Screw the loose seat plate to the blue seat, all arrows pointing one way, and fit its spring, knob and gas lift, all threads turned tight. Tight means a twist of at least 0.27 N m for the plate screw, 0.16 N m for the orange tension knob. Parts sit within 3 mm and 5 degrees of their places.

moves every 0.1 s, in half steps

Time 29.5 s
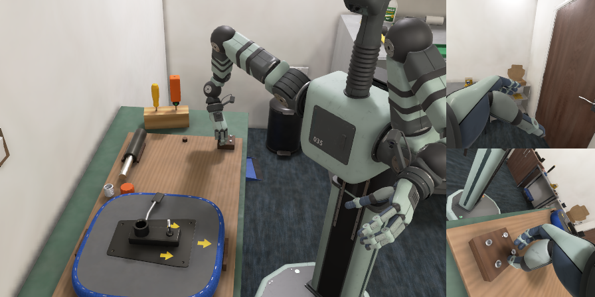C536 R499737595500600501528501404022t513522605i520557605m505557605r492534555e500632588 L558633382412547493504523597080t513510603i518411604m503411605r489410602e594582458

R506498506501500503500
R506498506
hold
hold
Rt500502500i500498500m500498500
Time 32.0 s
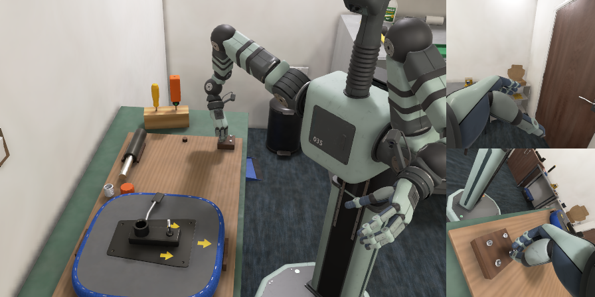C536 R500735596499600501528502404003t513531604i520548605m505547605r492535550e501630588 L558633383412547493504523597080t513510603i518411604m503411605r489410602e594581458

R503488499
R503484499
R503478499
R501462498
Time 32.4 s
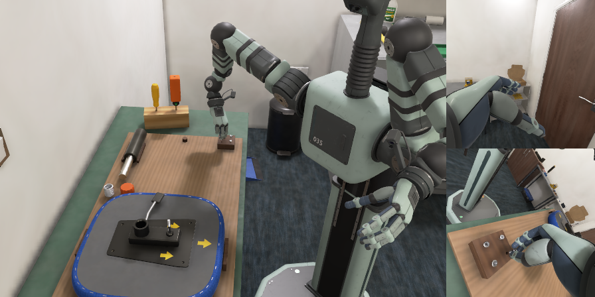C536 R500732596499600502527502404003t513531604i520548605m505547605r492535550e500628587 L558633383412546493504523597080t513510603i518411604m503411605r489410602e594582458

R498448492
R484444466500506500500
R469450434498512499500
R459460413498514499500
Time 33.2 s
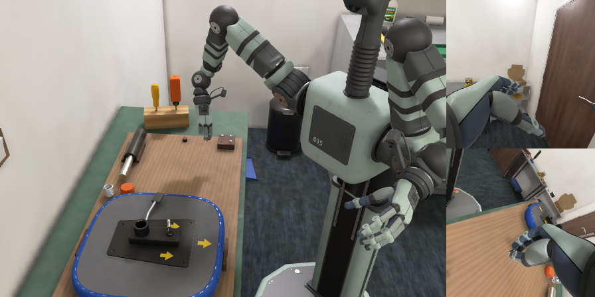C536 R486716569499600501513501401003t513531604i520548605m505547605r492535550e500610570 L558633382412547493504523597080t513510603i518411604m503411605r489410602e594582458

R454470403500518500500
R452472402500518500500
R452474402497516501500
R452476402497516501500
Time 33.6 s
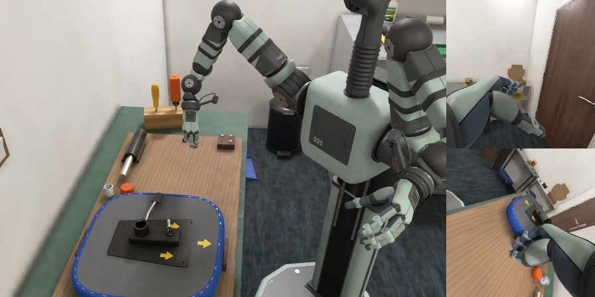C536 R476711548500600502501502400003t513531604i520548605m505547605r492535550e501603562 L558633382412546493504523597080t513510603i518411604m503411605r489410602e594581458

R454480403499516502500
R454484403499518502500
R453486400499518502500
R452488399500516500500
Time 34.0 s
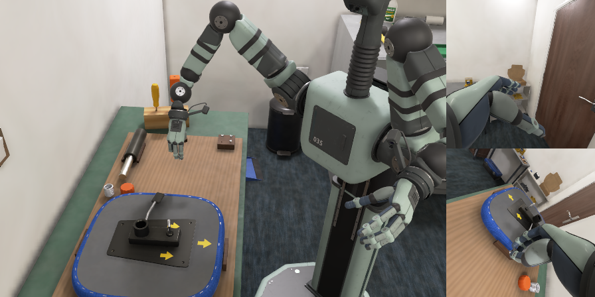C536 R466708527500600501488501401003t513531604i520548605m505547605r492535550e501601553 L558633383412547493504523597080t513510603i518411604m503411605r489410602e594581459

R452492399500516500500
R452498402497518501500
R452500402497518501500
R452502402499516502500
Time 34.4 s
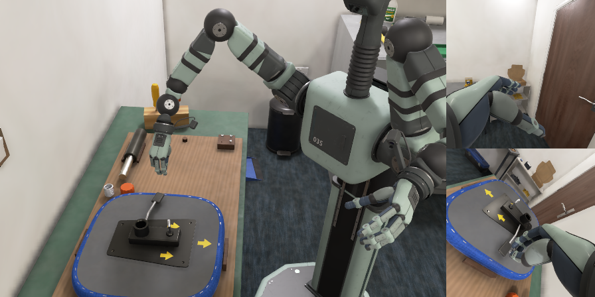C536 R456708506501600501476501403003t513531604i520548605m505547605r492535550e497604543 L558633382412547493504523597080t513510603i518411604m503411605r489410602e594581459

R453506400499516502500
R454512403499518502500
R454514403499518502500
R454516403499516502500
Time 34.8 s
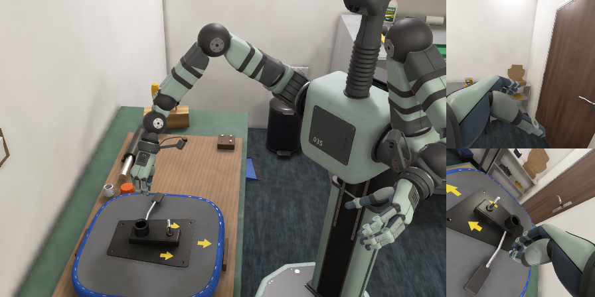C536 R445711483501600501463501407003t513531604i520548605m505547605r492535550e493610530 L558633382412547493504523597080t513510603i518411604m503411605r489410602e594581459

R454516403500516500500
R453518404500518500500
R453518404499518502500
R454518405499516502500
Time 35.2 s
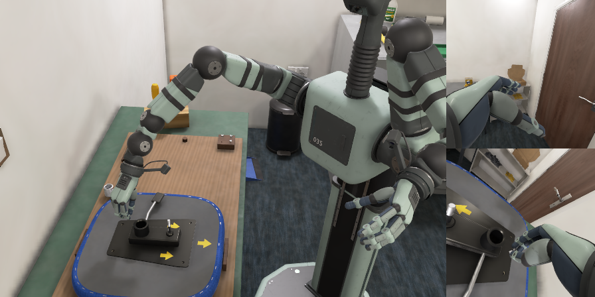C536 R435716462501600501452501412003t513531604i520548605m505547605r492535550e490621517 L558633382412546493504523597080t513510603i518411604m503411605r489410602e594581459

R458518408499514502500
R464524424499512502500
R474530445499510502500
R485532471
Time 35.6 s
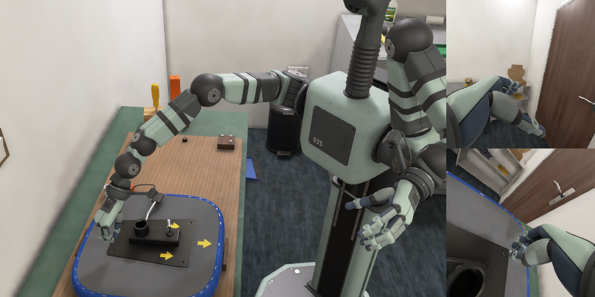C536 R428722447501600501445501416003t513531604i520548605m505547605r492535550e489636507 L558633382412547493504523597080t513510603i518411604m503411605r489410602e594581459

R497528491499502502500
R502516501
hold
hold
hold
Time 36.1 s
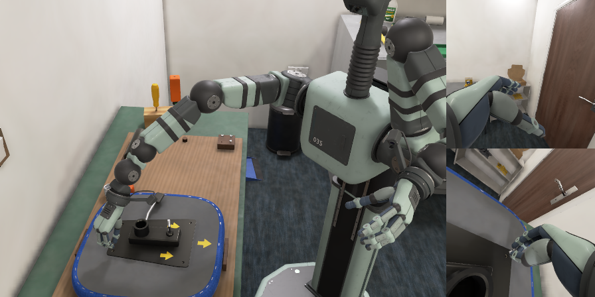C536 R427725447501600501445501417003t513531604i520548605m505547605r492535550e489641506 L558633382412546493504523597080t513510603i518411604m503411605r489410602e594581459

hold
R501498503
hold
R502498504
hold
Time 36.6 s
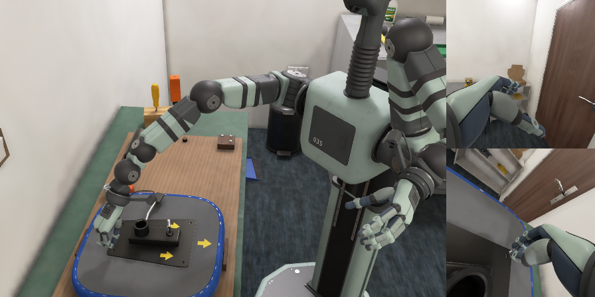C536 R427725447501600501445501417003t513531604i520548605m505547605r492535550e489641506 L558633382412546493504523597080t513510603i518411604m503411605r489410602e594581459

hold
hold
R499510504
R498520506
R498518506
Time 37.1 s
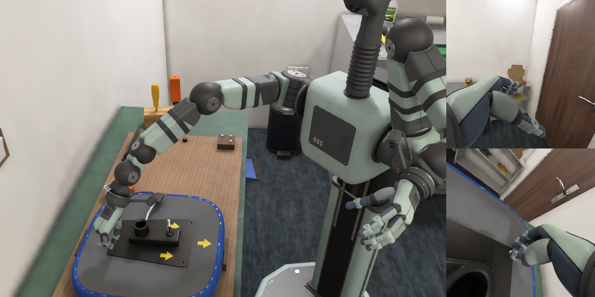C536 R427728447501600501445501417003t513531604i520548605m505547605r492535550e488643506 L558633382412546493504523597080t513510603i518411604m503411605r489410602e594581459

R501506503t500505499
hold
R504498501
hold
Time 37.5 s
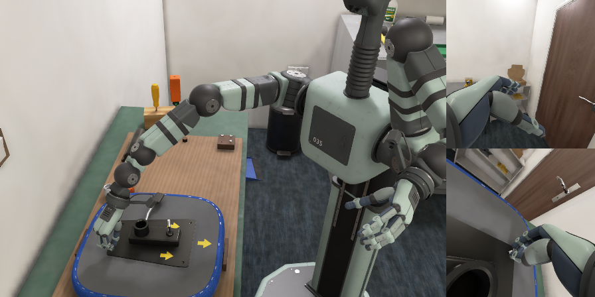C536 R427729448501600500445501417003t513531605i520547605m505547605r492535550e488644506 L558633382412546493504523597080t513510603i518411604m503411605r489410602e594581459

hold
hold
R502500501
R502502501
R503504502
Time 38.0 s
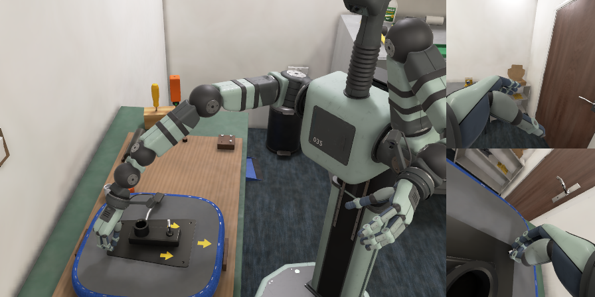C536 R426729448501600500445501417003t513531605i520547605m505547605r492535550e488644506 L558633382412546493504523597080t513510603i518411604m503411605r489410602e594581459

R503504502
R503506502
R502504501
R502504501
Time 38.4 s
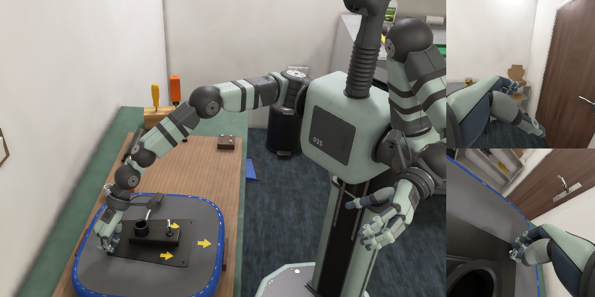C536 R426730448501600500445501417003t513531605i520547605m505547605r492535550e488645506 L558633382412546493504523597080t513510603i518411604m503411605r489410602e594581459

R503504502
R503504502
R503504499
R503496499
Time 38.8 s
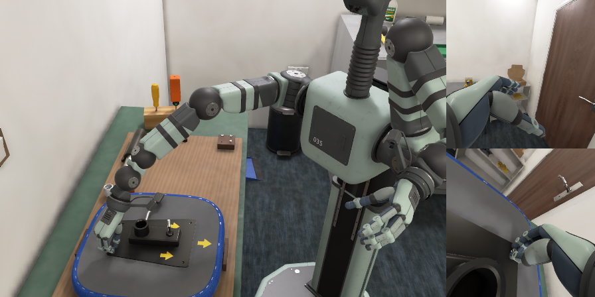C536 R427732448501600500445501417003t513530605i520547605m505546605r492535550e488646506 L558633382412546493504523597080t513510603i518411604m503411605r489410602e594581459

hold
R502496501t501508498
hold
hold
hold
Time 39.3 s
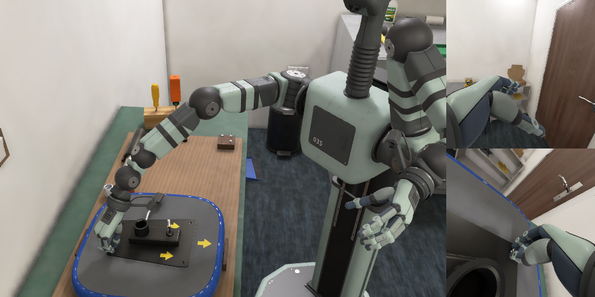C536 R427731448501600500445501417004t512529605i520547605m505546605r492535550e488646506 L558633382412546493504523597080t513510603i518411604m503411605r489410602e594581459

Rt500503499i500499500m500499500
Rt500499500i500499500m500499500
Ri500501500m500501500
hold
Rt500499500i500502500m500502500
Rm500502500
Rt500495500i500505500m500505500
Rt500493499i500508500m500508500r500499503
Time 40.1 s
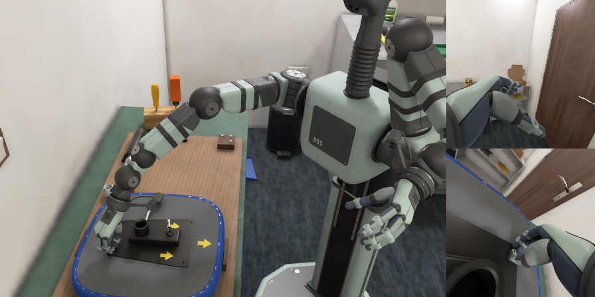C536 R427731448501600500445501417012t512526605i520551605m505550605r492535550e488646506 L558633382412546493504523597080t513510603i518411604m503411605r489410602e594581459

Rm500507500r500499504
Rt500497499i500504500m500505500r500499504
hold
Rr500500502
R503486502r500500501
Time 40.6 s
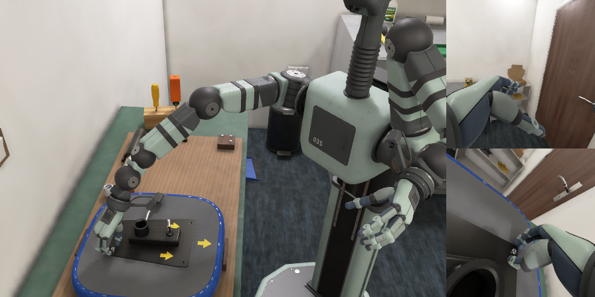C536 R427731448501600500445501417022t512522604i520557605m506557605r492534555e488646506 L558633382412546493504523597080t513510603i518411604m503411605r489410602e594581459

R503464502
R511448519500498500500
R526448551500492500500
R539454579500488500500
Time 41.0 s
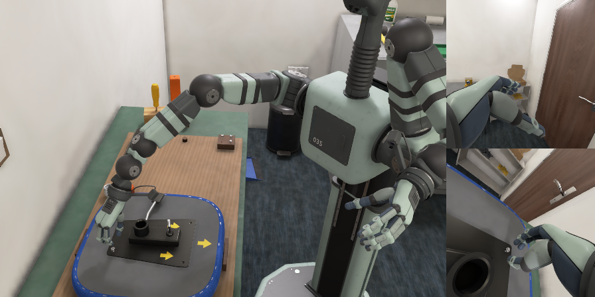C536 R429723452501600501447501415022t512522604i520557605m506557605r492534555e488634509 L558633382412546493504523597080t513510603i518411604m503411605r489410602e594581459

R545460592500486500500
R549462597501486498500
R549464597501484498500
R549464597501484498500
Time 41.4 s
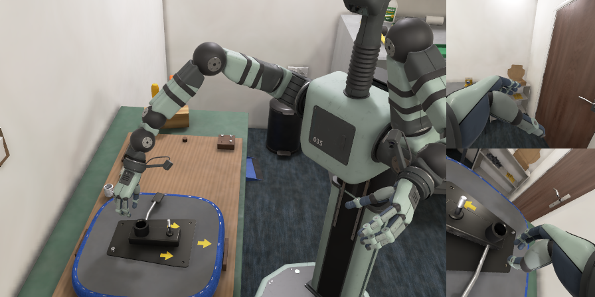C536 R437715469500600500454501411022t512522604i520557605m506557605r492534555e491617521 L558633382412546493504523597080t513510603i518411604m503411605r489410602e594581459

R549464597501484498500
R549464597501484498500
R551466598503484499500
R551470598502484501500
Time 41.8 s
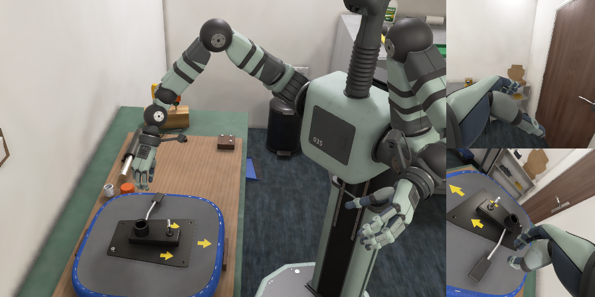C536 R446708490500600501465501406022t512522604i520557605m506557605r492534555e495606534 L558633382412546493504523597080t513510603i518411604m503411605r489410602e594581459

R551476598500484500500
R551480601501484498500
R550486602501484498500
R552490603501484498500
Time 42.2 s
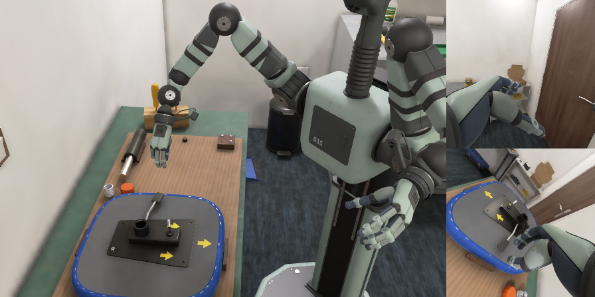C536 R457702513500600501477501403022t512522604i520557605m506557605r492534555e501600547 L558633382412546493504523597080t513510603i518411604m503411605r489410602e594581459

R553496602501484498500
R551502601503484499500
R551508601502484501500
R551512601500484500500e500508529
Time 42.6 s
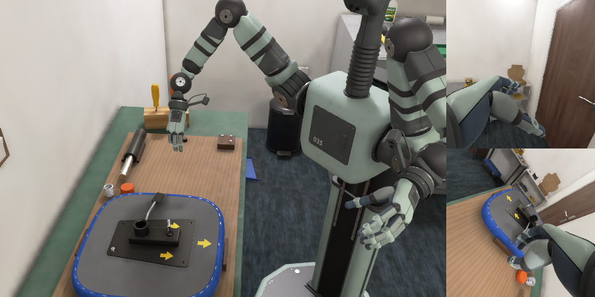C536 R467702535500600501489501401022t512522604i520557605m506557605r492534555e505598557 L558633382412546493504523597080t513510603i518411604m503411605r489410602e594581459

R551518601501484498500e492516526
R549524600503484499500
R551530598503484499500
R551534598501484498500
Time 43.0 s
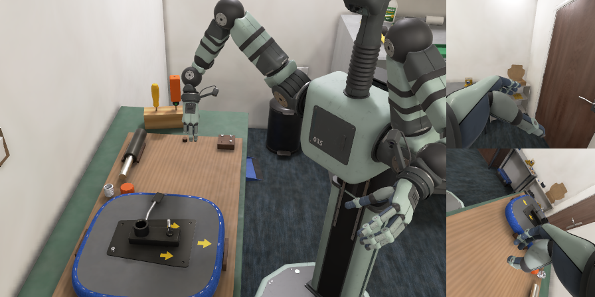C536 R477707556500600501500501400022t512522604i520557605m506557605r492534555e503602564 L558633382412546493504523597080t513510603i518411604m503411605r489410602e594581459

R552536596501484498500
R550538595500484500500
R548540594502486501500
R548542594502486501500
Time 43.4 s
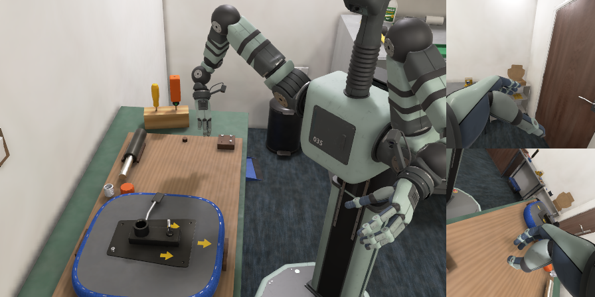C536 R485714574500600501510501401022t512522604i520557605m506557605r492534555e501611574 L558633383412546493504523597080t513510603i518411604m503411605r489410602e594581458

R549542592501484498500
R548542591501484498500
R547540593500484500500e502568552
R543542583502486501500
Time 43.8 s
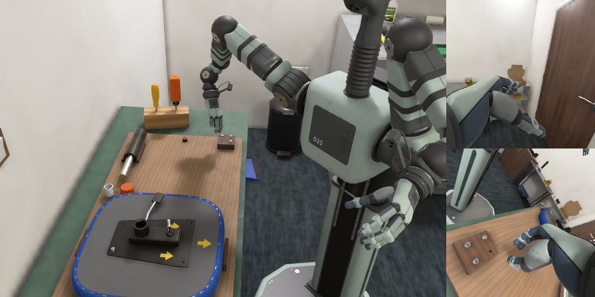C536 R496724596500600501522501403022t512522604i520557605m506557605r492534555e501624585 L558633383412546493504523597080t513510603i518411604m503411605r489410602e594581458

R535544564502490501500
R522542539500494500500
R511536517
R503526502
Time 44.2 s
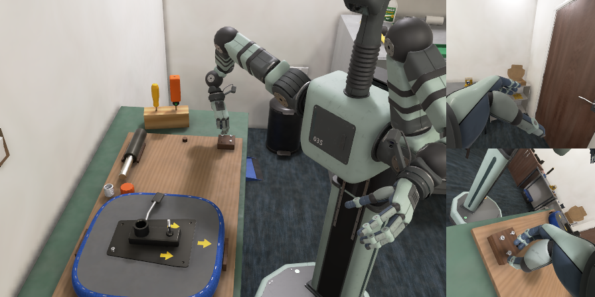C536 R501733606500600500527500404022t512522604i520557605m506557605r492534555e503635593 L558633383412546493504523597080t513510603i518411604m503411605r489410602e594581458

hold
hold
hold
hold
hold
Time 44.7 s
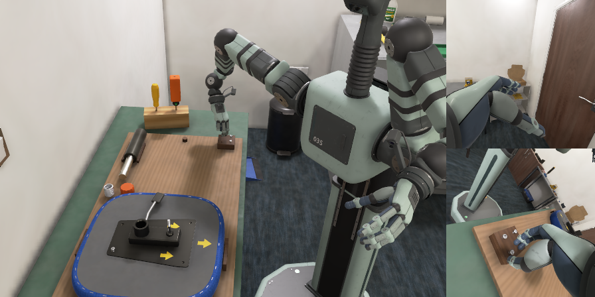C536 R501734606500600501527501404022t512522604i520557605m506557605r492534555e503635593 L558633383412546493504523597080t513510603i518411604m503411605r489410602e594581458

hold
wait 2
R502500497
R504504493502500501500
R503508492
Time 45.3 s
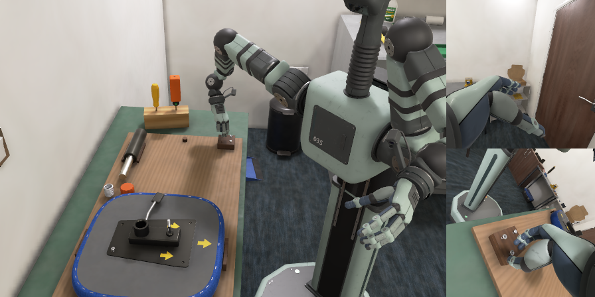C536 R501735605499600501527502404022t512522604i520557605m506557605r492534555e503635592 L558633383412546493504523597080t513510603i518411604m503411605r489410602e594581458

R502508497
R503508499
R503508499
R503508499
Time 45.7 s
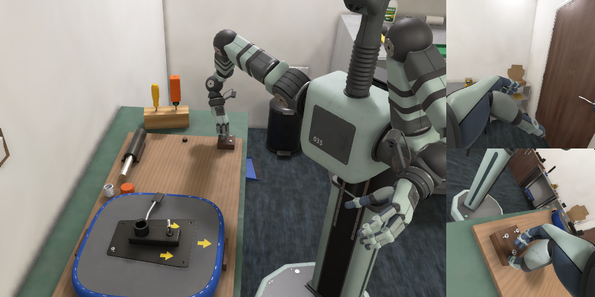C536 R501737605499600501527502404022t512522604i520557605m506557605r492534555e503636592 L558633383412547493504523597080t513510603i518411604m503411605r489410602e594581458

R503506499
R502504501
R503498499
hold
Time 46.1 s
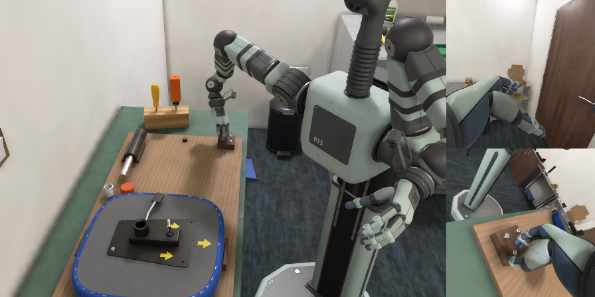C536 R501737604499600501527502404022t512522604i520556605m506557605r492534555e503637593 L558633382412546493504523597080t513510603i518411604m503411605r489410602e594581458

hold
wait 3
Rt500502500i500498500m500498500
R502498501t500504500i500495500m500495500
Rt500504500
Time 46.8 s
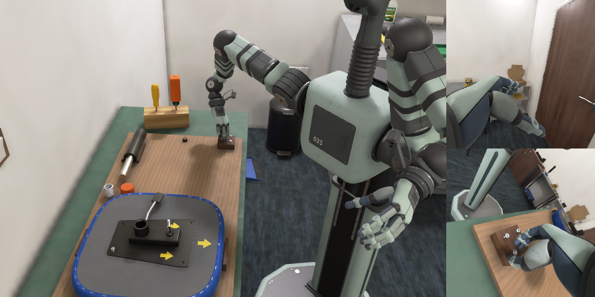C536 R501737605499600502527502404019t512523604i520555605m506555605r492534555e503637593 L558633382412547493504523597080t513510603i518411604m503411605r489410602e594581458

Rt500504500i500495500m500495500
Rt500504500i500495500m500495500
Ri500495500m500495500
Rt500504500i500495500m500495500
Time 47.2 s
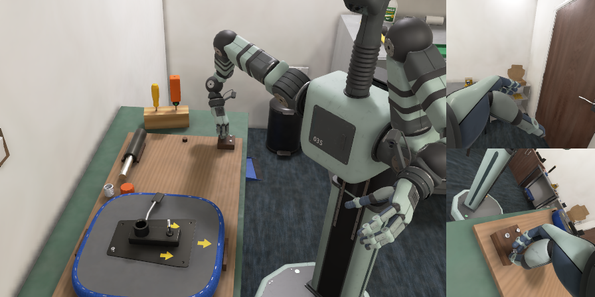C536 R501737605499600502527502404008t512528604i520549605m506548605r492534555e503637593 L558633383412546493504523597080t513510603i518411604m503411605r489410602e594581458

Rt500504500i500495500m500495500
Rt500499500i500494500m500499500
Rt500503499i499498499m500498499
Rt501506498i499499498m499498498r500500498
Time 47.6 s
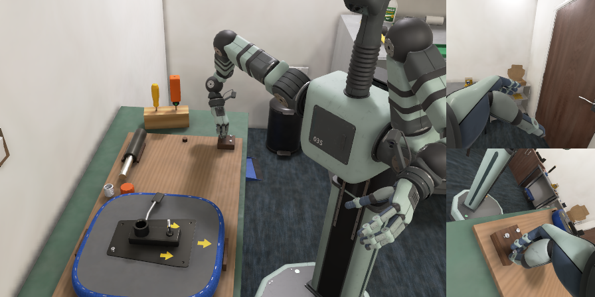C536 R501737605499600502527502404005t512528605i521544606m506546606r492534555e503637593 L558633382412546493504523597080t513510603i518411604m503411605r489410602e594581458

R501494498
R501492498t501507499i500499499m500496499r500500497
R503492499
Rt500505499i499497499r500501498
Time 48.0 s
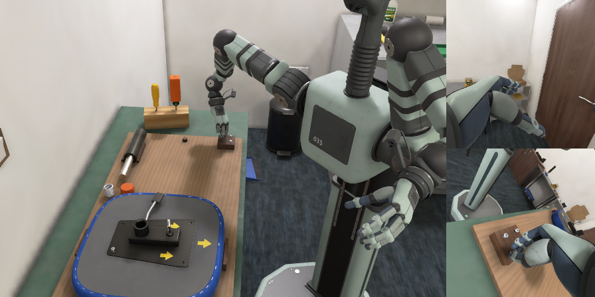C536 R500736605499600502527502404003t513530605i520546606m506546606r492534552e502636592 L558633383412547493504523597080t513510603i518411604m503411605r489410602e594581458

Ri499496499
hold
hold
R503496499
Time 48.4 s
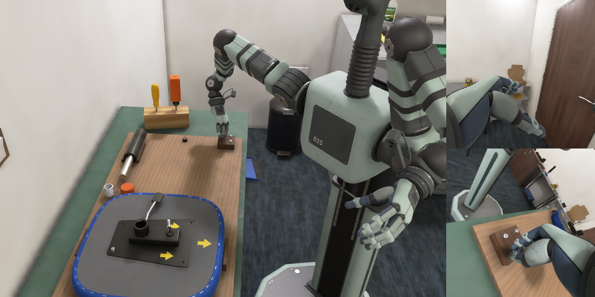C536 R501736605499600502527502404003t513529605i520545606m506545606r492535551e502636592 L558633383412547493504523597080t513510603i518411604m503411605r489410602e594581458

R503492499
R503488499
R503486499
R503482499
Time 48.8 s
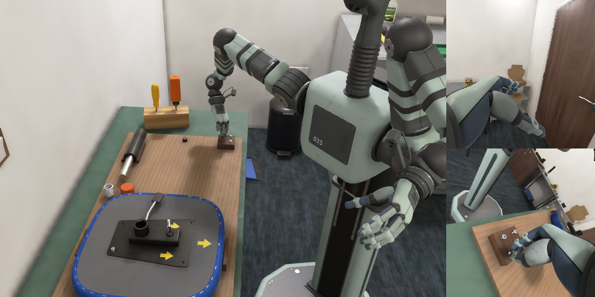C536 R501735605499600502527502404003t513529605i520545606m506545606r492535551e502635592 L558633383412546493504523597080t513510603i518411604m503411605r489410602e594581458

R503476499
R502460497
R499450487
R494454455
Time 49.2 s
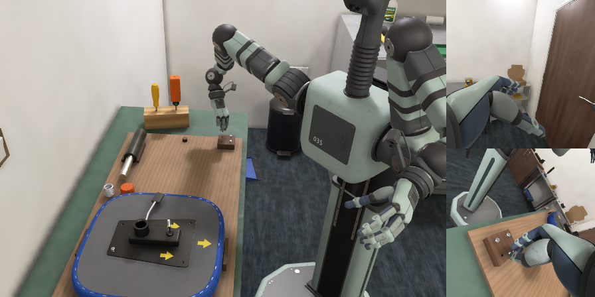C536 R500727604499600502527502404003t513529605i520545606m506545606r492535551e502629589 L558633383412546493504523597080t513510603i518411604m503411605r489410602e594581458

R490468421
R486484397
R483492391
R483496391
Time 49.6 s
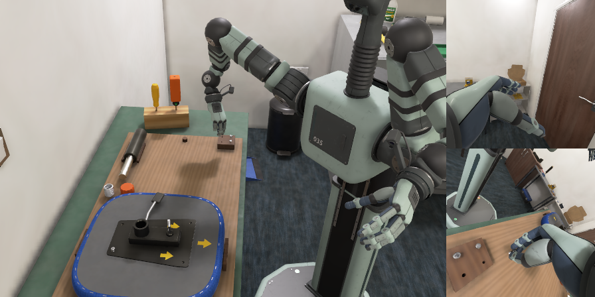C536 R497723584499600502527502404003t513529605i520545606m506545606r492535551e496620575 L558633382412547493504523597080t513510603i518411604m503411605r489410602e594581458

R485496392e487468439
R485494392
R483494391
R483494391
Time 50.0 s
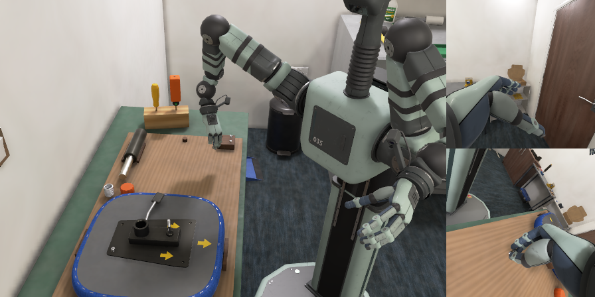C536 R494723561500600502528502404003t513529605i520545606m506545606r492535551e493614562 L558633383412546493504523597080t513510603i518411604m503411605r489410602e594582459

R483496391499502502500
R483496391
R483494391
R483494391
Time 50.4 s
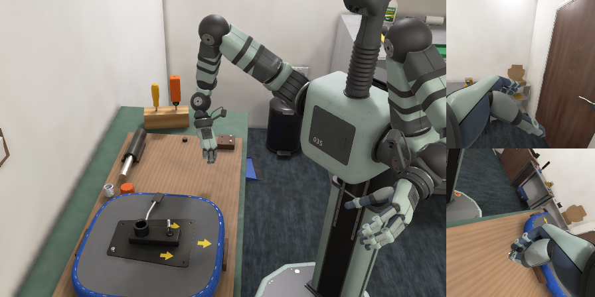C536 R490722538500600502527502404003t513529605i520545606m506545606r492535551e493610549 L558633382412547493504523597080t513510603i518411604m503411605r489410602e594582459

R483494391
R484494389
R484494389
R483494391t499506498i499498499m499497499
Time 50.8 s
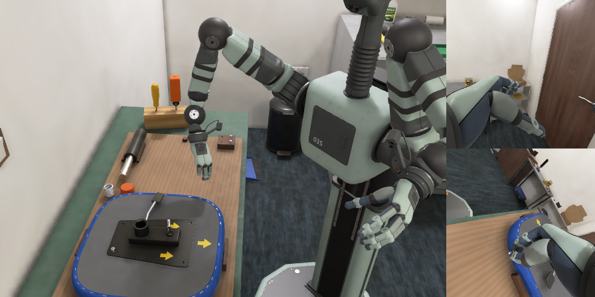C536 R487722515500600502527502404003t513529605i520545606m506545606r492535551e493609537 L558633382412547493504523597080t513510603i518411604m503411605r489410602e594582459

R483494391497500501500
R483494391
R483494391
R483494391
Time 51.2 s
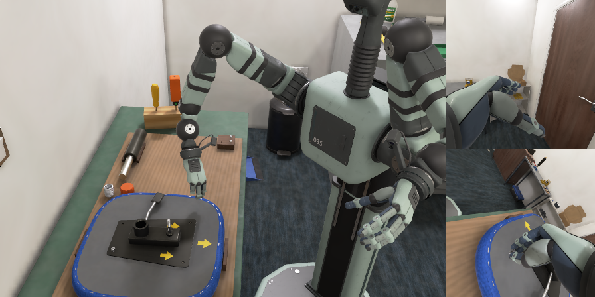C536 R484721492500600502527502404003t512530604i520545606m505546606r492535551e495610525 L558633382412547493504523597080t513510603i518411604m503411605r489410602e594582459

R485494392
R485494392
R485494392
R485494392
